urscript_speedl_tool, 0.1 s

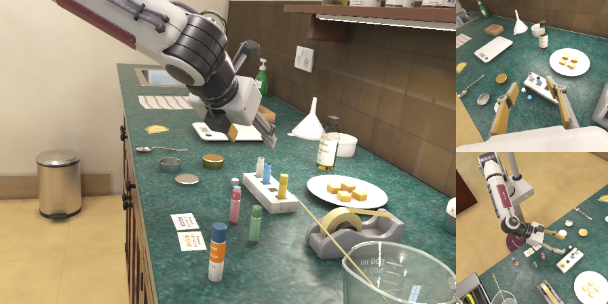R 62 222 749, 37 61 70, 89 -1 -46, 70. Camera 359, 3 32 95, 100 -9 0

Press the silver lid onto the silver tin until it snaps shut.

speedl(in_tool([-0.018, -0.231, -0.010, 0.24, 0.01, -0.20]), a=5)
rq_move(132)
